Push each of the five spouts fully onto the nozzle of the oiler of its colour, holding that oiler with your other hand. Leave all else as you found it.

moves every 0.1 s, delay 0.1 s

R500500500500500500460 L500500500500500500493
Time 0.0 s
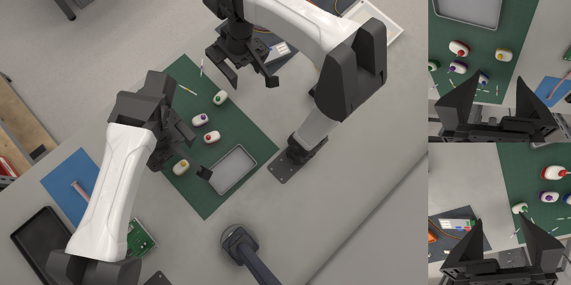C577 R522659332501600498427499432075 L475659279500600498426499433075

R495500502500498499460 L500501498500504501500
R488499505499496498460 L500502496501511502500
R475500510499493497478 L498504492502522503500
R462501514499489497500 L498505488502533505500
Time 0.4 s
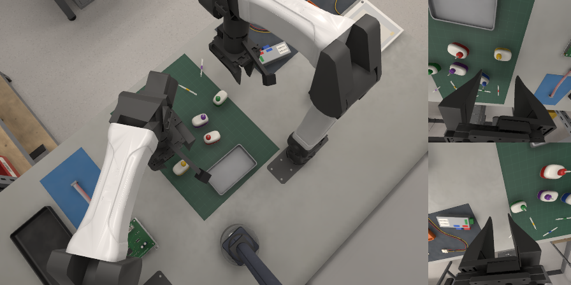C577 R519659333502600497429500430024 L475660278498600499420498440068

R451505514499487496500 L497504487502540506500
R446510511499486495500 L496504488502544507500
R444517506498485495500 L494504489501546508500
R446523500498485494500 L493504491501547508500
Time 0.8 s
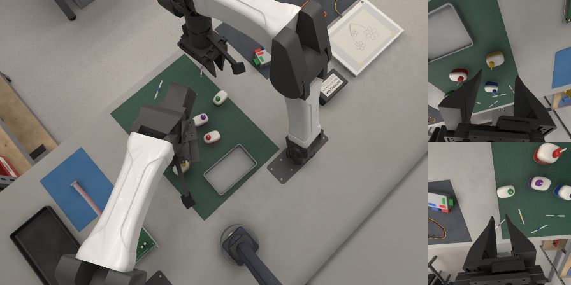C577 R499661338507600498442502419024 L474663273490599503401490490068

R453528497498486495500 L492503494500547509500
R462531495499489496500 L492503496499546509500
R477529495499493496500 L494502498498546510500
R491524496499496496500 L496501499498545511500
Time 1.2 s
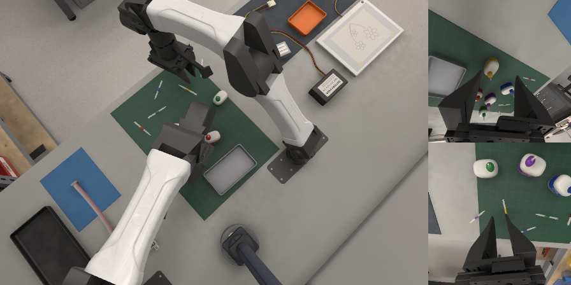C577 R482672337512599498455503411024 L471666271483598510416480551068

R498517497499498497500 L498500501497546512500
L499499502497545512500
R502507499 L501499503496545513500
L503499503496545514500
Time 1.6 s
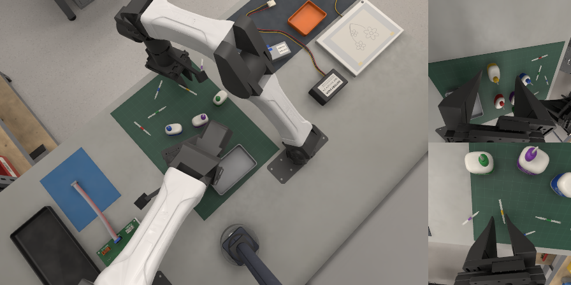C577 R480675336513599497456503410024 L470667272476595517466475590068

L506499503495545515500
L508499502495545515500
L510499502495544516500
L511500501495543517500
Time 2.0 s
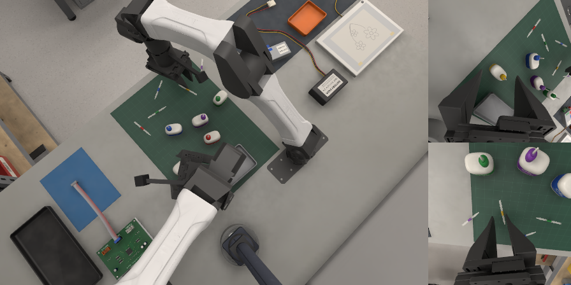C577 R481676336514599497456503410024 L473668273471592526529482594068

L512504500495538516500
L510510499496530513500
L507515499497521509500
L503517499498511506500
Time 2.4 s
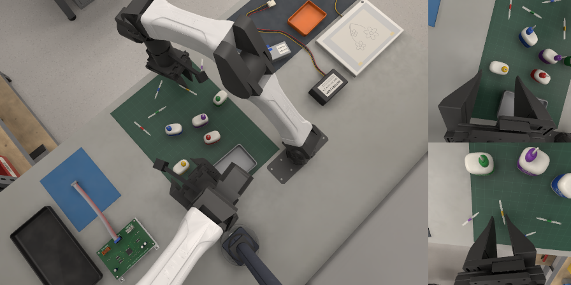C577 R481676336514599497456503410024 L477671273468588534571499570068

L501513500499504503500
hold
hold
L499505498
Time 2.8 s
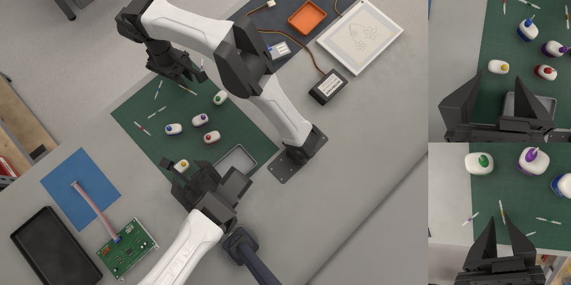C577 R481676336514599497456503410024 L478674273468588536575501566068

hold
R501507498 L497507499
R500509497500501500500 L494511502499499502500
R500514495 L492516504498498502500
R501517494500502500500 L490519505498497502500
R501516494 L490519505498497502500
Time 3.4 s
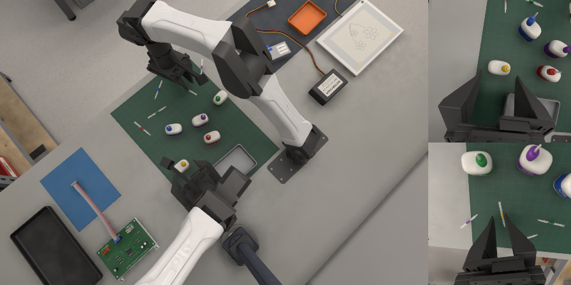C577 R481679335514599497456503410024 L477677274467588534574502567068

R501514496 L492518504
R500509497500500501500 L494514503
R500506497 L496511501
R500506497499500500500 L497508500499500500500
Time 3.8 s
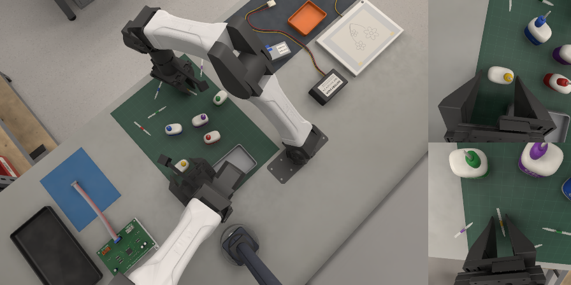C577 R481685334515599496455503411024 L474683276465588532572503569068

hold
hold
R499506497 L498505499499500501475
hold
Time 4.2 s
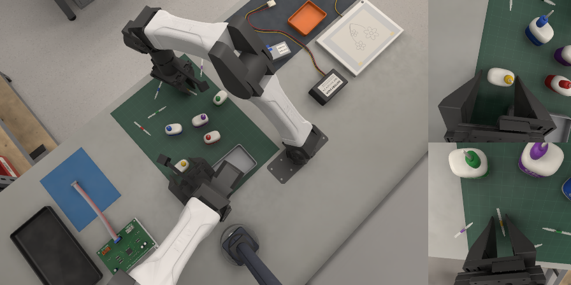C577 R482685334514599496455503411024 L474683276465588533572503569068

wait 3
L498504499499500501495
hold
hold
R499502499500500500500
R499499500500500500476
R499498500
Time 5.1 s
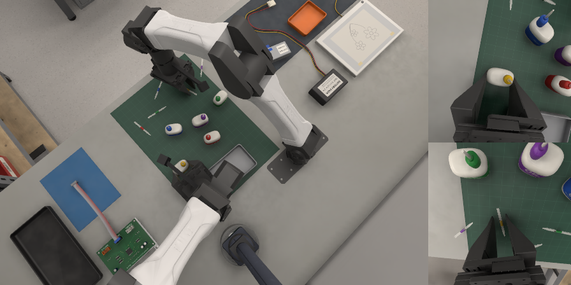C577 R482685334514599497455504411024 L474684276465588533572503569046

R498498499500500501500
hold
hold
hold
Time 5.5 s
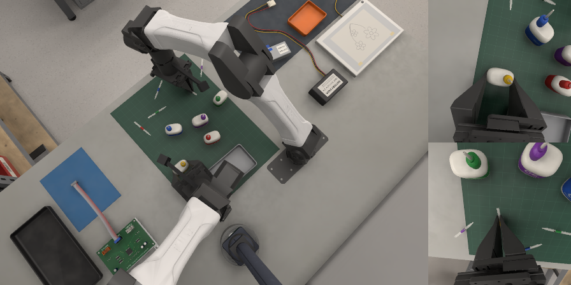C577 R482685334514599496455503411004 L474684276465588533572503569046

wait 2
R498491500 L499495500500500500500
R497482500 L500484501
R494470497499497504500 L500469502502500499500
R490461491498493508500 L500454505506499497500
R483453480495485513500 L499442506510499495500
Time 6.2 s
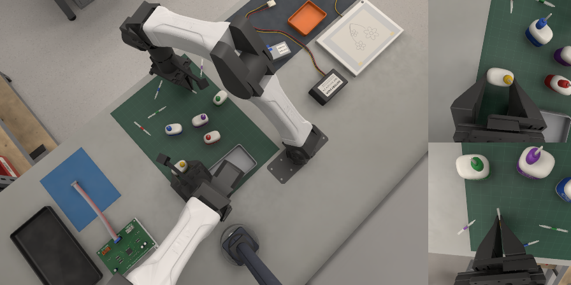C577 R481680334514599496455502411004 L473680276464588531572504569046

R477448471493479519500 L497436505514498494500
R474444462491473524500 L493432501517497492500
R476443456491469526500 L489431497518497491500
R478443453492467527500 L486433494518497491500
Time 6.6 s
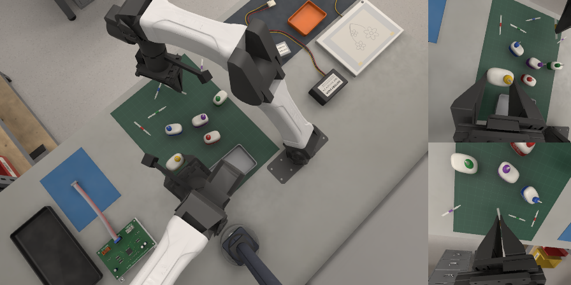C577 R474663324495599487481486403004 L473658277471585545570487570046

R482443452493467527500 L484439491517497492500
R487441451493468528500 L485451490514497494500
R492439449494467529500 L488464491510497496500
R497438448495468529500 L492479495
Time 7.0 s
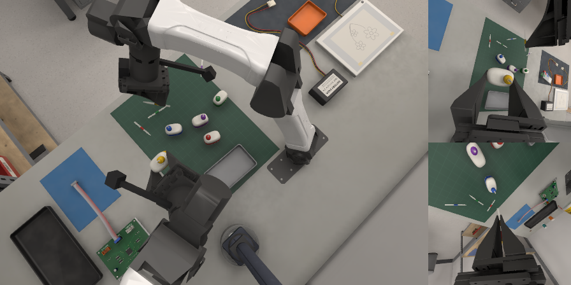C577 R466643306471590468530477407004 L468636274479576561566465567046

R502439448495469529500
R507438449495469529500 L497493499502499500500
R511440450496470528500
R512451453496474525500
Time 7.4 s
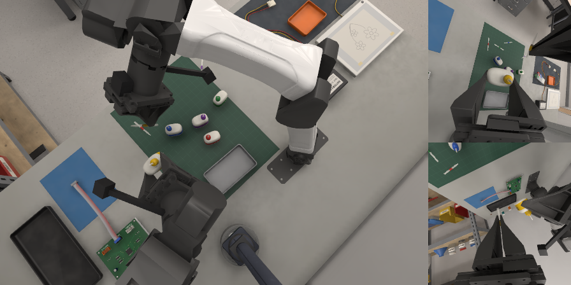C577 R466621286457573447571491431004 L467632273479575563565462566046

R515467456496478518500
R509485463497486511500
R502499471499492505500
R498507479
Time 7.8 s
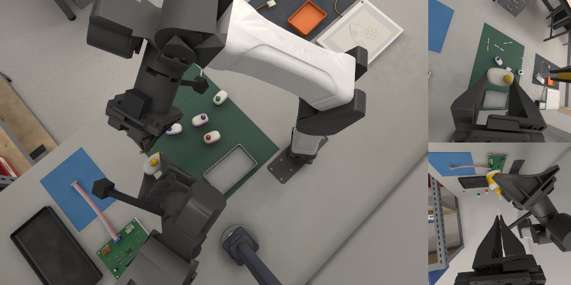C577 R468607270457559431588510453004 L467632273479574563565462566046

R498507487499499500500
R500504493
hold
R501498498
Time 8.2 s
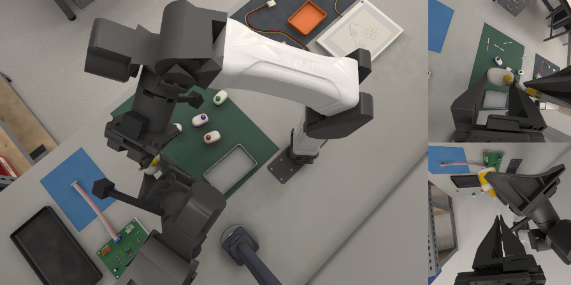C577 R467611265459558430589509456004 L467632273479574563565462566046

hold
L498494500
R501498499501499501500 L499493500501503503500
L500492500500506505500
R500498500 L500493500500505504500
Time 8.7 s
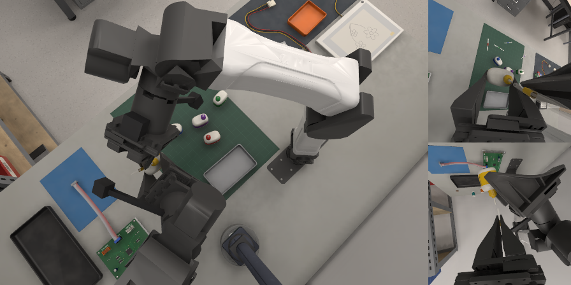C577 R467611264459558429589510456004 L467631273479574564568464564046

hold
hold
R500499499501499501500
hold
hold
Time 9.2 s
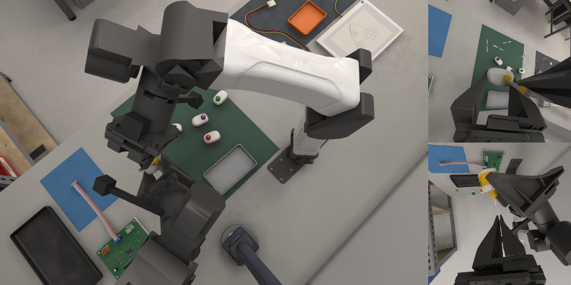C577 R467610264459558429590511457004 L467631273479574564570466562046

L499495499
R499499499501499501500 L499494499502501500500
hold
L500495499
hold
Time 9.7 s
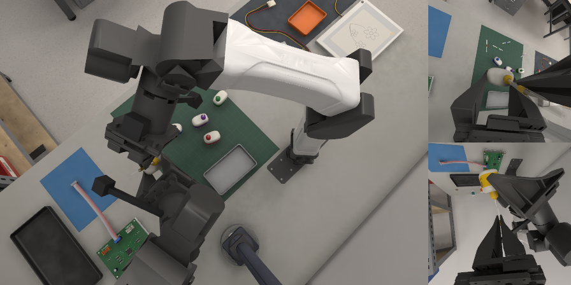C577 R467610264459558429590511457004 L467630273480574565571465562046

hold
R499500500501499501500
L499499499501499499500
hold
hold
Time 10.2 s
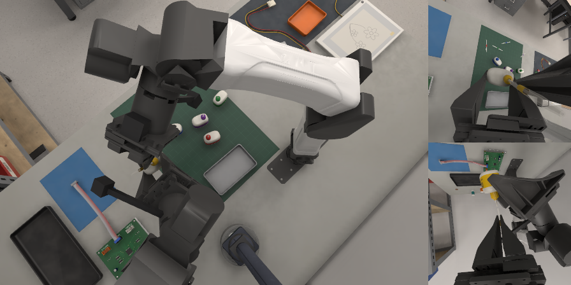C577 R467610264459558429590512458004 L467630273480573565570464562046

hold
L499495498502500499500
L498492497503499498500
L498492497
R500500500
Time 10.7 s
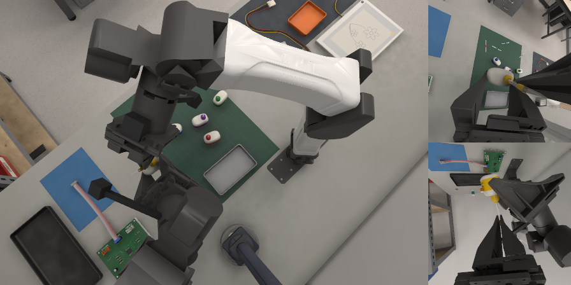C577 R467610264459558429590512458004 L467629272481573566569463561046

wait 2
R504511505504502495500 L497490501504498500500
R508521511507504490500 L495483502508497500500
R511531517509505485500 L492474503511495500500
R515539520510506481500 L488465503514493501500
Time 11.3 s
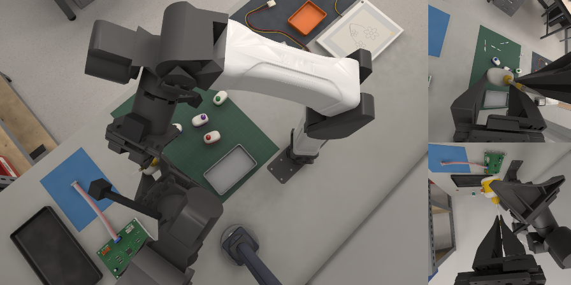C577 R467611265459560431589512457004 L467628272481572567569461561046

R519546523512507477500 L485456503517492501500
R523552528514508474500 L481449503520490501500
R522553529514509474500 L481447503521490501500
hold
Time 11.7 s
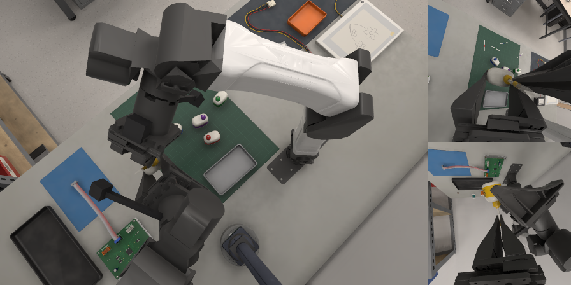C577 R468613266461562432590510457004 L467628272481572567569461561046

R521549528
R520547527513508476500 L482449503520490501500
R515540522511507480500 L485458503517492501500
R510531516508506486500 L488468503512494501500
R505521510506504491500 L491478502508496501500
R501511505503502495500 L495488502505498501500
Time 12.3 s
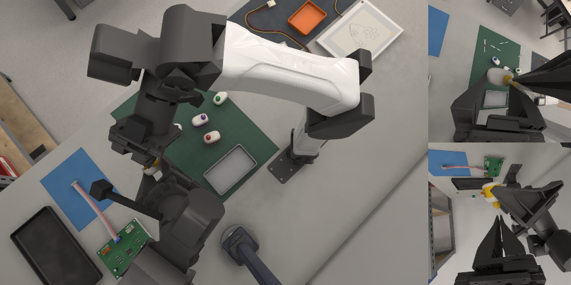C577 R468613266460561431590511457004 L467628272481572567569462561046

R498499500501500501500 L498498500501499500500
R496490496499498505500 L500507498497501500500
R495488496499498506500 L500509498
R496489496498499505500 L501508498497501500500
R497492498499500503500 L500505499498501500500
R498496500500500501500 L499502500499500500500
L499501500500500500500
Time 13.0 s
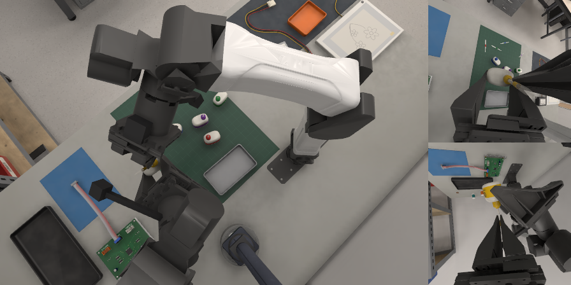C577 R467613265460560431590512458004 L467629272481573566570463561046

hold
hold
R498497499500500501516
hold
hold
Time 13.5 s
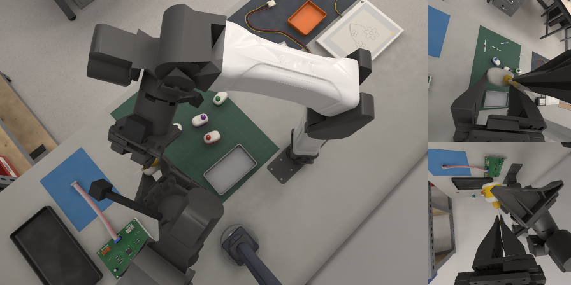C577 R467612265460561431590512458010 L467629272481572566570462561046

hold
R499498500
R500496503
R503494508500500500500 L500504499499500500500
R505493518500502498500 L503513502496500501500
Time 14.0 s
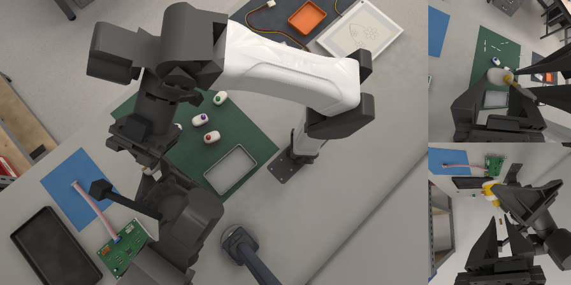C577 R468611266459560431590513458020 L467629272481572566570462561046

R505496529500507495500 L507524505494500503500
R501509539499516489500 L510541509489500505500
R498524546498525481500 L512553510486500506500
R495536552498534475500 L513563508483500506500
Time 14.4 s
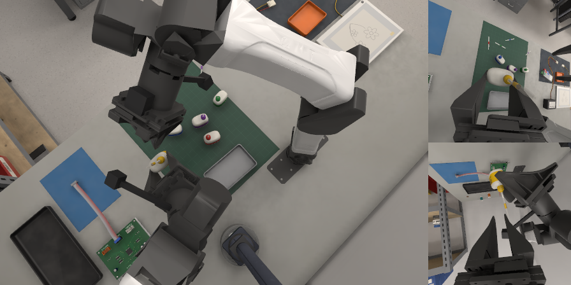C577 R469612278456564437584504446020 L470639275477577559571472564046

R496542554497538472500 L511568504482500507500
R499542555496540473500 L509568500483500507500
R501541556496541475500 L507565496485499507500
R504541556496543475500 L504558495488499505500
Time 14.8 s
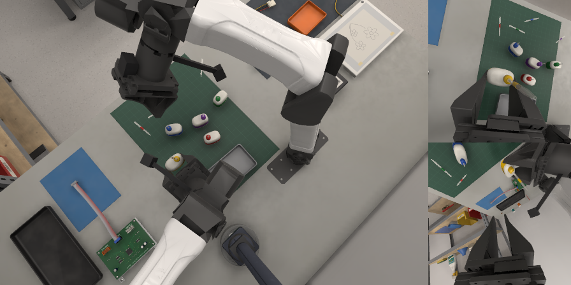C577 R468626298454578457543478413020 L474663276469586541573493568046

R506541554496543476500 L502550495491499503500
R509541554496544477500 L501541496495500502500
R512542553496544479500 L500533497497500501500
R515543552497545480500 L499524497
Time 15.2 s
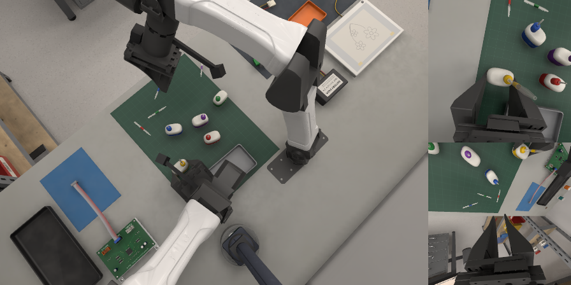C577 R470640319461590479481469407020 L474680275465588533572503569046

R518544550497545480500 L500518497
R522544549498546481500 L500512497
R525543547499545482500
R528542545500545483500
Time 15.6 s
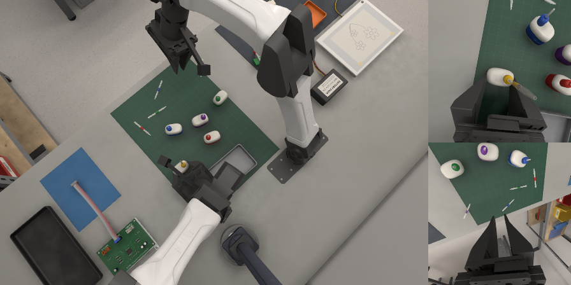C577 R477656338476597496425479437020 L474684276465588533572503569046

R529542544500544484500
R527542537501537486500
R523541529501530489500
R517534517500519493500
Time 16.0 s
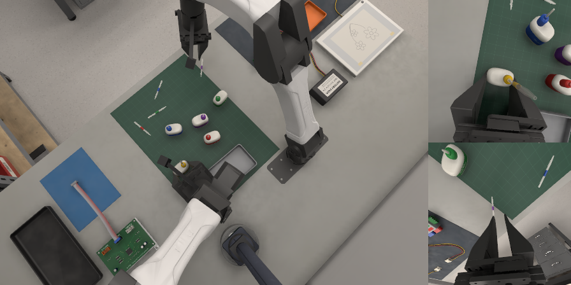C577 R487670354495600506401496486020 L474684276465588533572503569046

R510525507499509496500
R505516503
R503511501
hold
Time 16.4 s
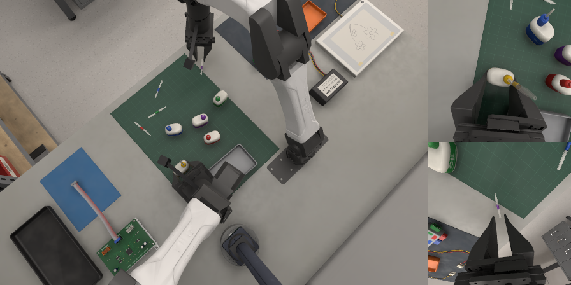C577 R490677357499600506400500497020 L474684276465588533572503569046

hold
R503512499499500498500 L499508496498500500518
R503517498499499498500 L500506496
R503523498 L504496497499500500500
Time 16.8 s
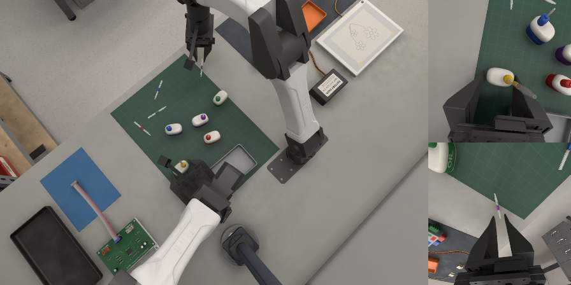C577 R490678357500600506400500497020 L474684275465588533572503569064

R503524498500499499500 L508484497501500499500
R503521498 L511470497502500499500
R503515499500499498480 L512457499504500499500
L509445506505498498500
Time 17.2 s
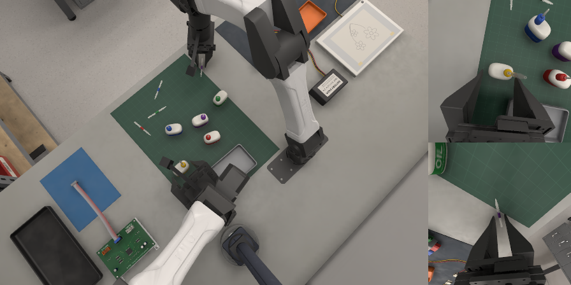C577 R490685356500600506400500496017 L477678273465588532572504569064

L505436511505497497460
R501506499499499499500 L502427513506496496500
L496424511506496497500
L489423507505496497500
